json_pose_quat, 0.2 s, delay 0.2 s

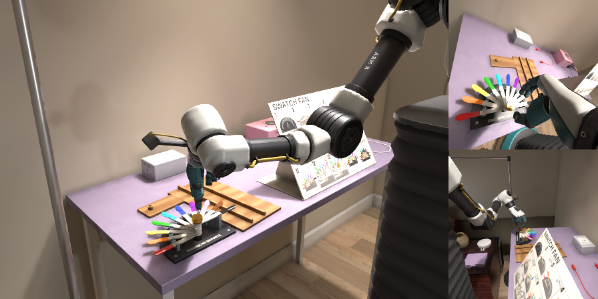R 450 -405 118, 0 0 -100, -53 -85 0, 42, tips 15 19 124, 24 75 125, 7 76 126, -10 41 66, -22 40 59. Base. Camera 858 232 508, -57 -75 -34, -79 61 -1
{"arm": {"position": [0.450, -0.405, 0.118], "rotation": [0.001, -0.961, 0.277, 0.000], "gripper": 0.042, "thumb": [0.015, 0.019, 0.124], "index": [0.024, 0.075, 0.125], "middle": [0.007, 0.076, 0.126], "ring": [-0.010, 0.041, 0.066], "little": [-0.022, 0.040, 0.059]}, "base": [0.000, 0.000, 0.000]}

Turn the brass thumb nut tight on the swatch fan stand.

{"arm": {"position": [0.451, -0.406, 0.152], "rotation": [0.000, -0.993, 0.117, -0.002], "thumb": [0.015, 0.018, 0.124], "index": [0.024, 0.075, 0.126], "middle": [0.006, 0.076, 0.125], "ring": [-0.010, 0.041, 0.065], "little": [-0.021, 0.039, 0.060]}}
